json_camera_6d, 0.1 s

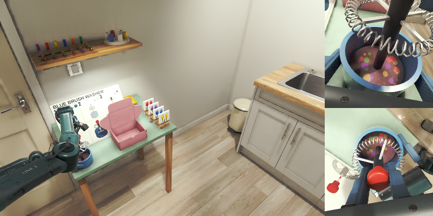R -449 190 1048, 1 82 58, -1 58 -82, 28. L -455 278 1106, 82 15 55, 41 52 -75, 108. Base. Camera 900, -1 -81 -58
{"right": {"position": [-0.449, 0.190, 1.048], "rotation": [1.000, -0.004, -0.009, -0.005, 0.579, -0.815], "gripper": 0.028}, "left": {"position": [-0.455, 0.278, 1.106], "rotation": [0.398, -0.839, -0.370, 0.406, 0.523, -0.750], "gripper": 0.108}, "base": [0.000, 0.000, 0.000]}

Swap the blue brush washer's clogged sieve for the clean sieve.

{"right": {"position": [-0.449, 0.190, 1.049], "rotation": [0.871, -0.290, 0.396, 0.491, 0.510, -0.707], "gripper": 0.018}, "left": {"position": [-0.454, 0.279, 1.105], "rotation": [0.399, -0.838, -0.373, 0.400, 0.525, -0.751], "gripper": 0.098}, "base": [0.000, 0.000, 0.000]}
